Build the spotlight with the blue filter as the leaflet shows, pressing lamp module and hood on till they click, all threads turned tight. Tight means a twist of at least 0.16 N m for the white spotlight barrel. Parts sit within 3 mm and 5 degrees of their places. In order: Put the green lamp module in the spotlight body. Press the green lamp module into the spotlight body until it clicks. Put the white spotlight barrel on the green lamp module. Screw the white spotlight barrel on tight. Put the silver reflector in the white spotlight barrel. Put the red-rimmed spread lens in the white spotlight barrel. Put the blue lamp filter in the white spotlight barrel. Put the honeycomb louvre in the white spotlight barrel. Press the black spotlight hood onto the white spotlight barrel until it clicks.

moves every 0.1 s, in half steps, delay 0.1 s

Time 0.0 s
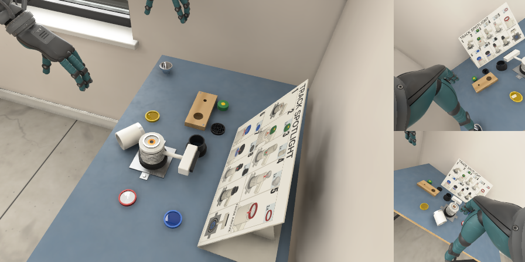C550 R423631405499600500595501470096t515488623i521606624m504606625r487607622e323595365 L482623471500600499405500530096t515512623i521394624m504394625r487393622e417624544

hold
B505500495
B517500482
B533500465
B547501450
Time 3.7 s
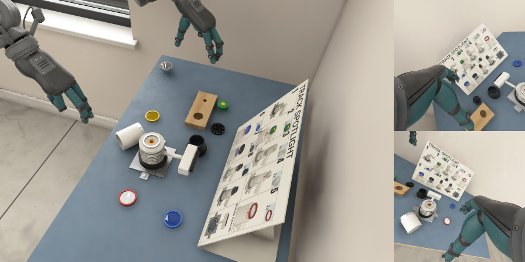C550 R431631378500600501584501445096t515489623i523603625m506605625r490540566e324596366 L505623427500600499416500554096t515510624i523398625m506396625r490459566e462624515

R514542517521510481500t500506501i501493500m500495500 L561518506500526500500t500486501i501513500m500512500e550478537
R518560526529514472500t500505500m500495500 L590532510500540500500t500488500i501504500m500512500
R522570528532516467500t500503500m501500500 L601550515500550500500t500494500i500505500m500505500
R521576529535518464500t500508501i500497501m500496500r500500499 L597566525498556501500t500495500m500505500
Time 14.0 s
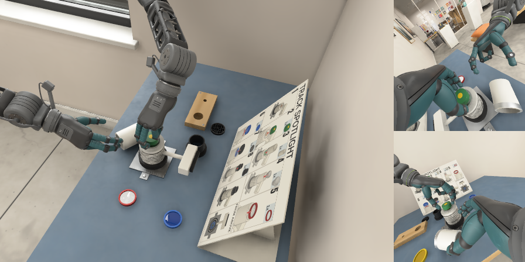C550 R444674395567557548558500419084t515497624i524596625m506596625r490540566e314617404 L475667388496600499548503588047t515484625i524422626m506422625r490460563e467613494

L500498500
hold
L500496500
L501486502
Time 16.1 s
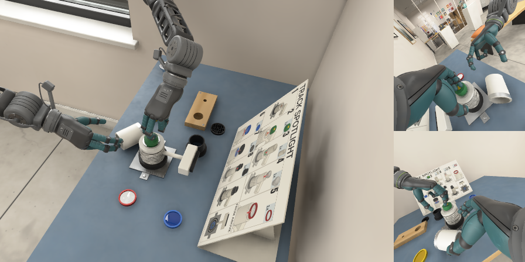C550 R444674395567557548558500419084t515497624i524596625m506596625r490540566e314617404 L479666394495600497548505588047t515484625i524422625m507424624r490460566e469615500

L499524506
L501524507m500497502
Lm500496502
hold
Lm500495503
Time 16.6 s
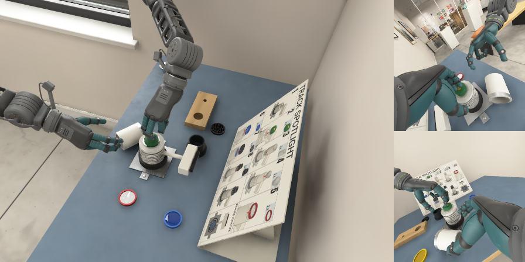C550 R444674395567557548558500419084t515497624i524596625m506596625r490540566e314617404 L479667395495600497548505587045t515484625i524423625m506425624r490460566e469615501

R498502501t500502500i500499500 Li499498501m500494503
R502516506t500507501i499496501m500497500r500500499
R507530509500498500500t500501500i500499500m500499500r501500500 Li499497501m500493503
R514540514i500499500m500499500 Li499497500m500492503
R518542516r500500501 Lm500492503
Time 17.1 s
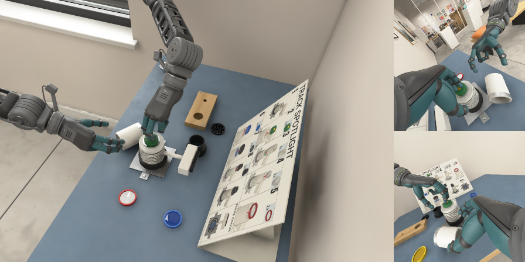C550 R446679397566557548559500419079t515500624i524594625m506595625r490540566e317619405 L479667395495600497548505587046t515484625i524423626m506424625r490460566e469615501

R522542521 Li499497500
R522538518 Lm500491503
R520532515
R516526513 Li500499500m499490503
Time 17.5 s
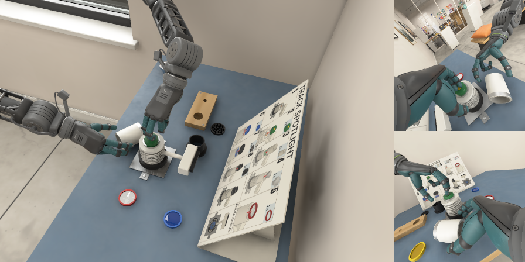C550 R450687401566557549559500419080t515499624i524594625m506595625r490540566e323623408 L479667395495600497548505588047t515484625i523421625m507424625r490460566e469615501

R508516507
R501506502 Li501499500m499489503
Li501500500
Lm499489503
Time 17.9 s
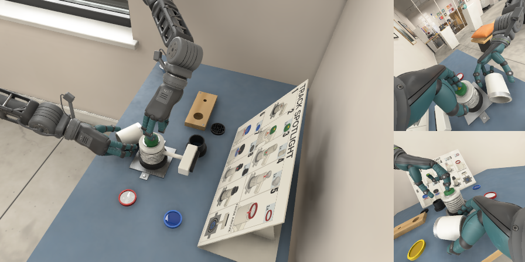C550 R452689402566557549559500419080t515499624i524594625m506595625r490540566e325624409 L479667395495600497548505588047t515484625i523421625m507424624r490460566e469615501

Lm499488504
hold
R497500500 Li500501500
R496500498 Lm499487504
hold
R497500500 Li500501500m499486504
Li500502500
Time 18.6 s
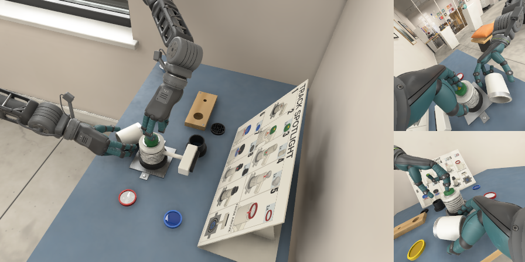C550 R451689402566557548559500419080t515499624i524594625m506595625r490540566e324624409 L479667395495600497548505588047t515484625i524422625m506424625r490460566e469615501

hold
Rt500512500i500488500m500488500 L507510505506496498500t500511500i501488500m498472501
L519494511506494498500i501486500m498469501
Rt500512500i500489500m500488500 L542478518504486499500i500490500m498470500
Rt500501500i500499500m500499500 L574464526504478499500i499498500m500492499
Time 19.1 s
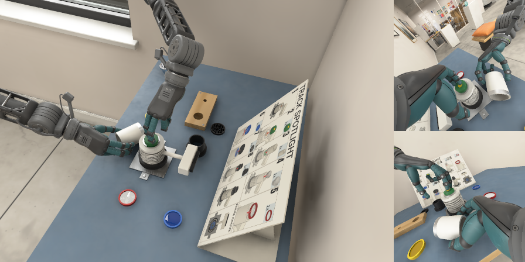C550 R451689402566557548559500419057t515511624i524582626m506583625r490540566e324624409 L483665397496600498544503590077t515494625i524410626m505394626r490460566e470615503

Rt500509499i499495499m500495499r500500498 L603458536503470498500m501512500
Rt501519498i499491499m500491498r500500497 L615460542503468498500t500501500m502517500
Rt502526495i499487498m500487497r500500497 L616464543503470498500m501513500
Rt502525496i499488499r500500497 L616464543503472498500
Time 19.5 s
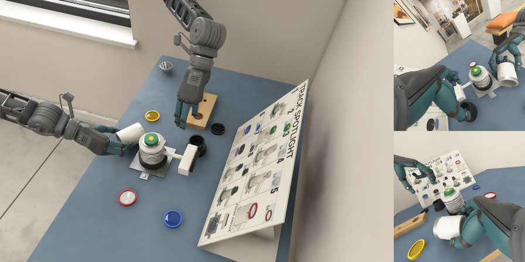C550 R451689402566557549559500419052t515513624i524581625m506581625r490540564e324624409 L505657405497600500524501597072t515496625i524410626m506408626r490460566e477612508

Rt502526495i499485498m500486497r500500497 L617466545503472498500
Rr500500497 L619464544503470498500
Rr500500497 L615466542503472498500
Rr500501497 L607468538503474498500
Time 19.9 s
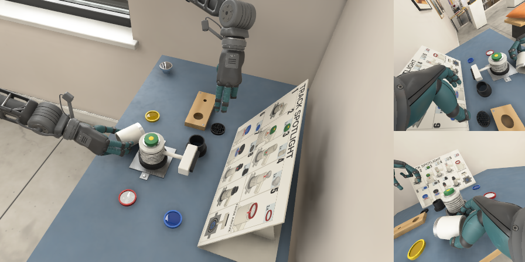C550 R451689402566557548559500419052t515513624i524580625m507580625r490541560e324624409 L530649414498600501503499600071t515496625i523410626m506410626r490460566e484606511

L590474533502478496500
L568480525500484497500
R500488500r500501498 L541488516502490499500
R500464500
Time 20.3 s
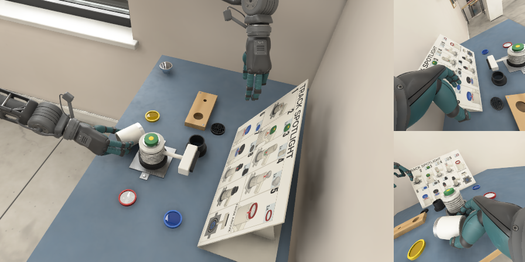C550 R451688402566557549559500419052t515513624i524580625m507580625r490542557e324624409 L545645419499600502491498600071t515496625i523410626m506410626r490460566e489601511

R503436498
R506412495
R514410492497498502500e486488486
R518426491492494503500e497492474
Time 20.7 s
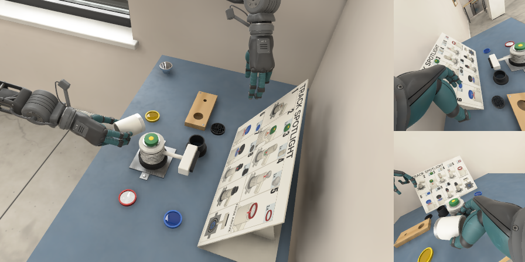C550 R452673401565558548560500420052t515513624i524580625m507580625r490542556e320622409 L545645419499600503491497600071t515496625i523410626m506410626r490460566e489601511

R520444489479486506500e509494463
R521454491465478510500e516492449
R522458493454472513500e523488436
R527460492453470514500e531488430
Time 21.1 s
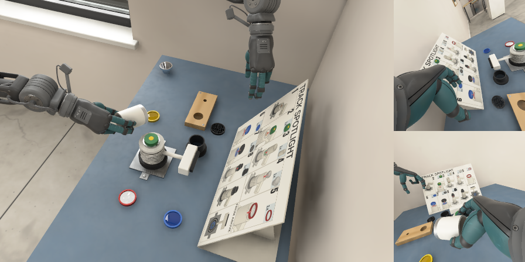C550 R456663399554572542571488430052t515513624i524580625m507580625r490542556e323620399 L545645419500600503491497600071t515496625i523410626m506410626r490460566e489601511

R527462492453470514500e540486428
R529462492451470516500e545484428
R528464490451470516500e552482433
R531466491453472514500e554484439
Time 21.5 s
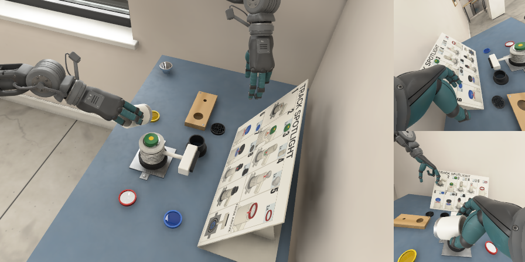C550 R462656396538590524586476454052t515513624i524580625m507580625r490542556e332617385 L545645419500600503491497600071t515496625i523410626m506410626r490460566e489601511

R531470491453472514500
R529472492451470516500
R527476492451470516500
R525480493451470516500t503527494m499487497r500501499
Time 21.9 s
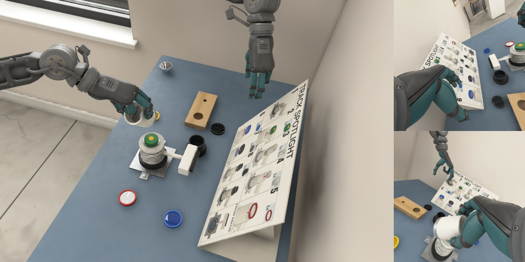C550 R467651393525597497595475482052t515513624i524580625m507580625r490542556e344614375 L545645419500600503491497600071t515496625i523410626m506410626r490460566e489601511

R522484495453470514500
R520486497453470514500
R520490497454472516500
R523494494456474515500
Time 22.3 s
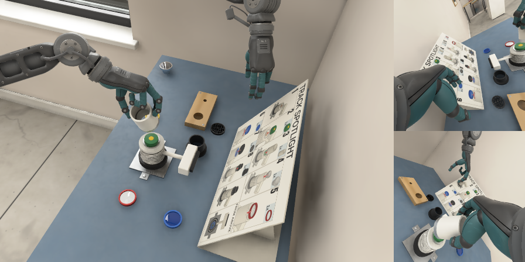C550 R471648391518593469598485510052t516513624i524580625m506580625r490543555e354612370 L545645419500600503491497600071t515496625i523410626m506410626r490460566e489601511

R522506495459476512500t502526495i499487498
R513522497459476512500
R504524502469480509500t502524496i499488499m500488498
R500512503484490505500m500489498
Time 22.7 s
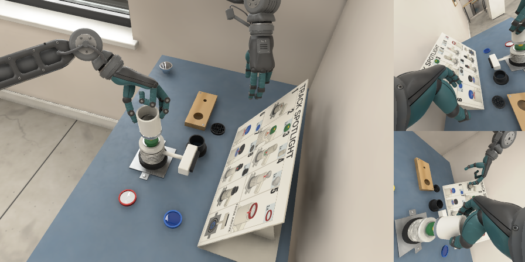C550 R474651389517583447596499529052t516513624i524580625m506580625r490543555e361611369 L545645419500600503491497600071t515496625i523410626m506410626r490460566e489601511

R500502500t501523496
Ri499488499
Rt501522497
hold
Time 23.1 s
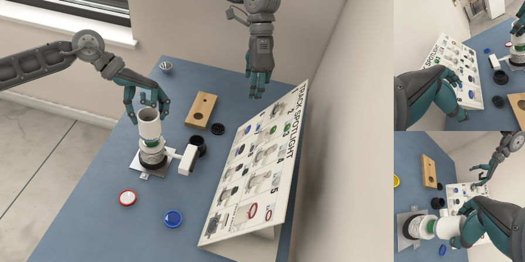C550 R474651389517582445595500530052t516513624i524580626m506580625r490543555e361611369 L545645419500600503491497600071t515496625i523410626m506410626r490460566e489601511

Rt501523496
hold
Rt501526495i498488498m500488497
hold
Rt501527495i499487498
R501500502
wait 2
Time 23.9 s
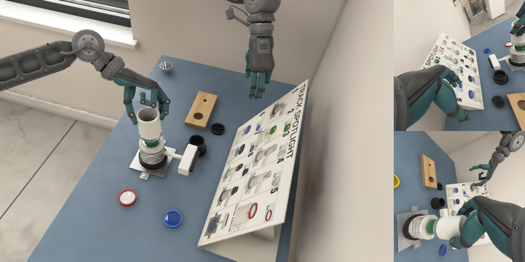C550 R474651389517582446595500530052t516513624i524580625m507580625r490543555e361611369 L545645419500600503491497600071t515496625i523410626m506410626r490460566e489601511

hold
R500512500503500500500
R500524500506500501500
R500528500
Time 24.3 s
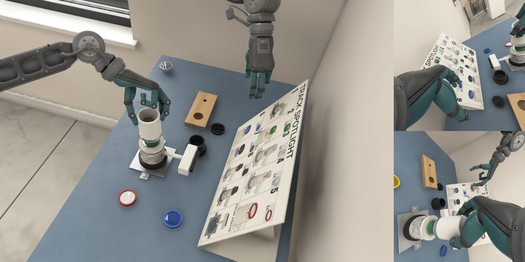C550 R474654389517583447595500530052t516513624i524580625m507580625r490543555e361612370 L545645419500600503491497600071t515496625i523410626m506410626r490460566e489601511

R500524500
R500524500
R500522500
R500514500
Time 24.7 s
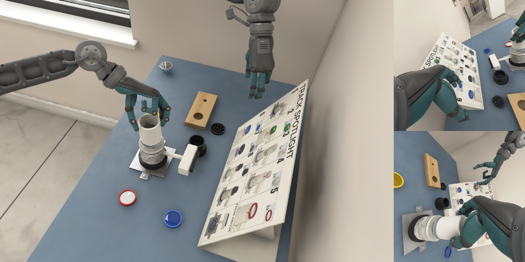C550 R474659390517584448595499530052t516513624i524580625m507580625r490543555e360613371 L545645419500600503491497600071t515496625i523410626m506410626r490460566e489601511

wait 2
R500500500t502519497i499490499m499490498
Rt500507500i500497500m500497500
Rt500499500i500501500m500501500
Rt500497500i500503500m500503500
Rt500496500i500505500m500505500
Rt500489500i499511500m500511500r500498504
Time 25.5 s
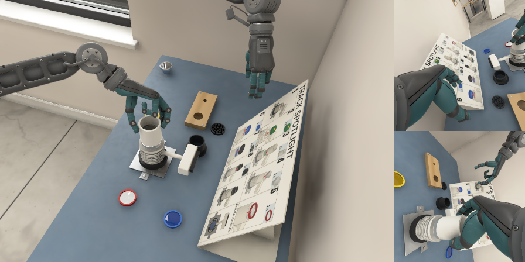C550 R474660389517583448595499530059t515510625i525583626m507584626r490543555e360613371 L545645419500600503491497600071t515496625i523410626m506410626r490460566e489601511

Rt500492500i499508500m500508500r500497506
Rm500504500r500498508
R500500500504500502500
R500498497521500507500t500501500r500500504
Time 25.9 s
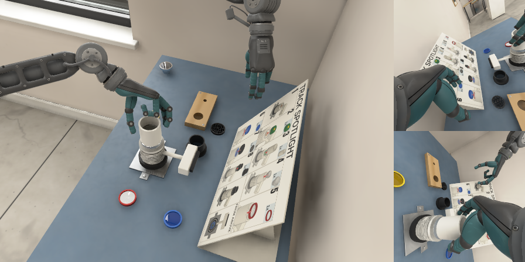C550 R474660390517584449595500530074t515502625i524591626m507591626r490540563e360613371 L545645419500600503491497600071t515496625i523410626m506410626r490460566e489601511

R502494493538500513500
R501492489549498517500r500500502
R503492490552498517500
R503494490552500517500
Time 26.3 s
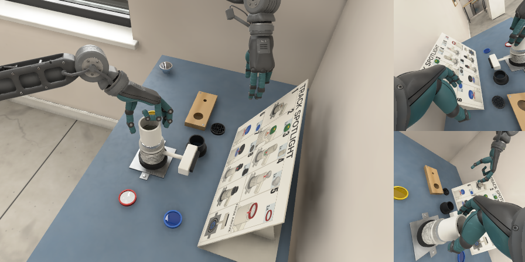C550 R474659389507597477595500531073t515503625i524591626m507591626r490540566e362608366 L545645419500600503491497600071t515496625i523410626m506410626r490460566e489601511

R501496492549494517500
R502498496530462512500e524464473
R500498500512430506500e543444461
R500498500501412502500
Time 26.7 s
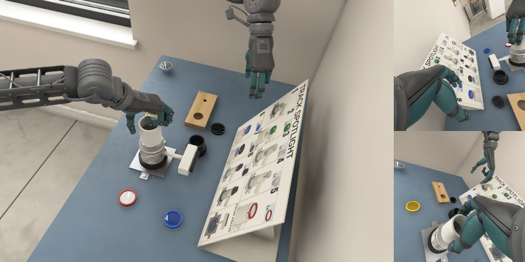C550 R474659389500600499589500546073t515503625i524591626m507591626r490540566e365604362 L545645419500600503491497600071t515496625i523410626m506410626r490460566e489601511

R502500499500406500500e566474493
R501502504501402502500
R501500502500400500500 L501500502
R500500503498398501500
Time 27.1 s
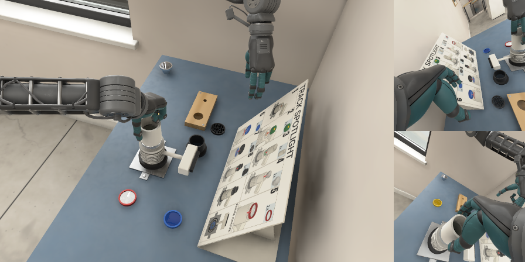C550 R474658388500600500532500595073t515503625i524591626m507591626r490540566e382597361 L545645419500600503491497600071t515496625i523410626m506410626r490460566e489601511

R500500503498398501500
R500502503498398501500
R498502501498398501500
R498502501497398502500
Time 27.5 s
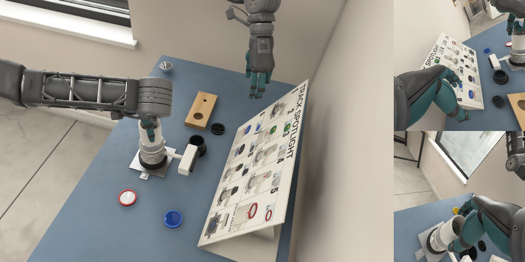C550 R474658389501600501470500595073t515503625i524591626m507591626r490540566e396594366 L545645419500600503491497600071t515496625i523410626m506410626r490460566e489601511

R500500500496398501500e575468543
R500500500497400500500
R500500500498400501500e547472534
R498502501497428502500
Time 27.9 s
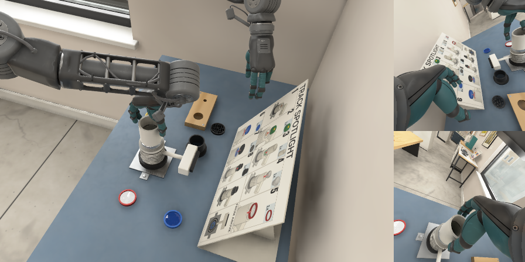C550 R474658389501600501415500552073t515503625i524591626m507591626r490540566e411588375 L545645419500600503491497600071t515496625i523410626m506410626r490460566e489601511

R498500501497466502500
hold
R500500500
Rt500501500i500499500m500498500
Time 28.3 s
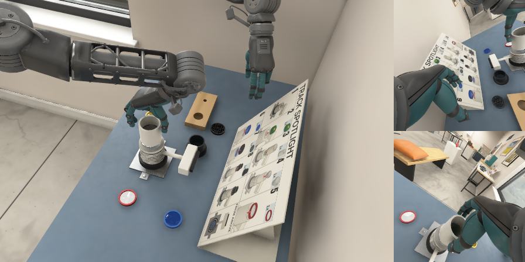C550 R474658389499600500405499530073t515503625i524591626m507591626r490540566e415586378 L545645419500600503491497600071t515496625i523410626m506410626r490460566e489601511

Rt500511500i500489500m500488500
hold
Rt500510500i500490500m500495500
Rt500497500m500496500
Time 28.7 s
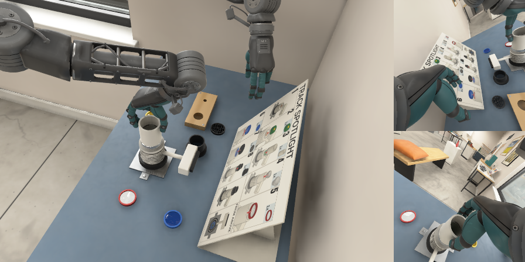C550 R474658389500600500405500531056t515510625i524580626m507581626r490540566e416586378 L545645419500600503491497600071t515496625i523410626m506410626r490460566e489601511

Rt500502500i500500499m500498499
Rt501508500i500498500m499495499r500500497
Rt501515499i500496500m499494499
Rm500495499r500500497
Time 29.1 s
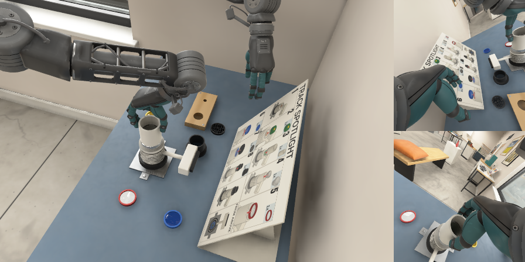C550 R474658389500600500405500531053t515510625i524579626m506578625r490541564e416586378 L545645419500600503491497600071t515496625i523410626m506410626r490460566e489601511

R499502498500510500500t501516498i499492499m500493498r500500497
R501500494500526500500m500492498e491498492
R499500493500556500500r500500497
R501500494500588500500r500501497
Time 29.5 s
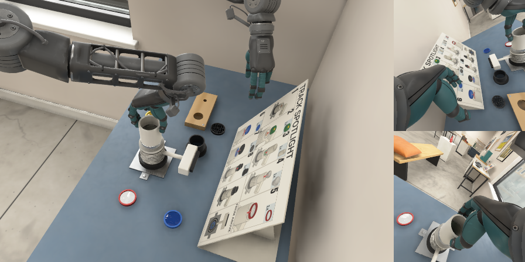C550 R474658389500600500412500548052t513511624i523579626m506577625r490541561e414587376 L545645420500600503491497600071t515496625i523410626m506410626r490460566e489601511

R499500496502606499500t503515499e438522454
R498500494502612499500r500501497
R498500494500612500500
R498500494500612500500e401524449
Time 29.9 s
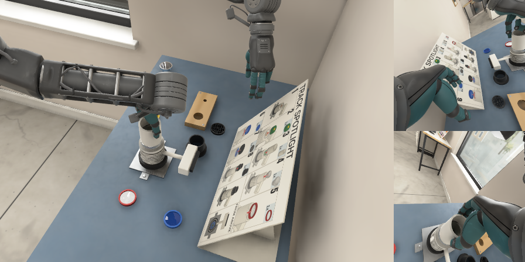C550 R475659389500600500471500596052t513511624i523579625m506578625r490542557e400592367 L545645419500600503491497600071t515496625i523410626m506410626r490460566e489601511

R498500494500612500500t505515499r500501499
R496500495502612499500
R496500495502608499500
R495500497502602499500
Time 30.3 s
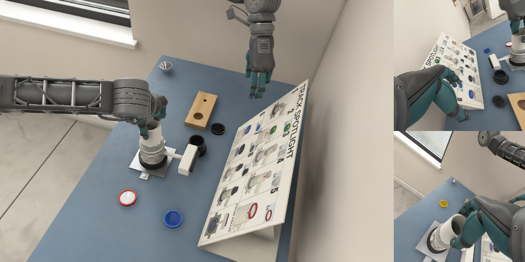C550 R475659388499600500546501589052t514512625i523580625m506578625r490543556e380595360 L545645419500600503491497600071t515496625i523410626m506410626r490460566e489601511

R493500498502598499500
R494500499502596499500e429532507
R496498501502598499500e435568541
R496500501502600499500t502512499i499490499m500490498e448586564
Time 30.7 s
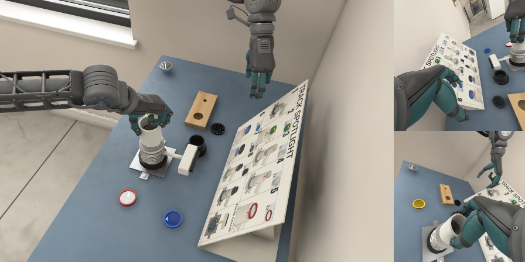C550 R475659388499600500592501539052t515513625i523580626m506579625r490543556e366602361 L545645419500600503491497600071t515496625i523410626m506410626r490460566e489601511

R494500499500602500500
R494500499500606500500
R497500500500610500500
R497500500499612498500
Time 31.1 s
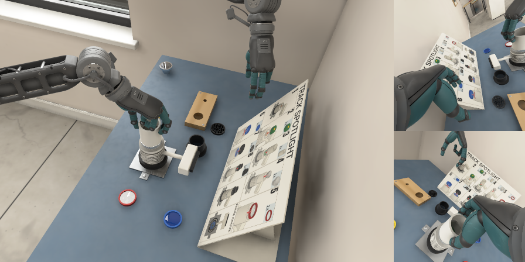C550 R474659388499600501594501466052t516512625i524580626m506578625r490543556e363616375 L545645419500600503491497600071t515496625i523410626m506410626r490460566e489601511

R497498500499612498500
R498500501500612500500
R498500501500612500500e578530589
R498500501498612501500t500515498m500493498e586512577
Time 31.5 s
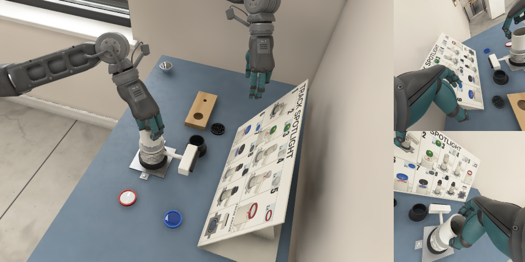C550 R474659388500600501542501409052t516511625i523579626m506577625r490543556e375625393 L545645419500600503491497600071t515496625i523410626m506410626r490460566e489601511

R500500500498612501500
R500500500498602501500
R502498499500590500500e576494593
R502498499500574500500e565492614
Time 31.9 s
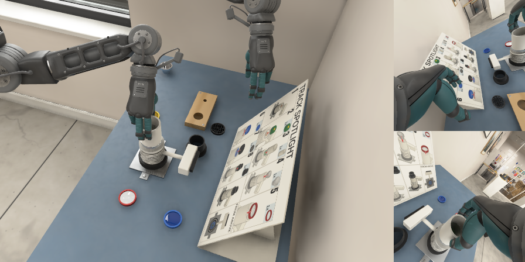C550 R474659388501600500472501404052t513510624i523577625m506576625r490543556e391625409 L545645419500600503491497600071t515496625i523410626m506410626r490460566e489601511

R500500500498546501500t504517499i500495499
R500500500e519494536
hold
R500500497500500500500
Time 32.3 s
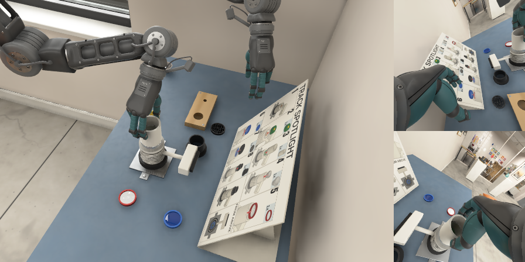C550 R474659388500600500454500411052t514510624i524578625m506577625r490543556e397624420 L545645419500600503491497600071t515496625i523410626m506410626r490460566e489601511

hold
Rt503512499i499495499m500496499
Rt501503500i500499500m500499500
Rt500499500i500502500m500501500
Rt500497500i500504500m500504500
Rt500496500i500507500m500507500
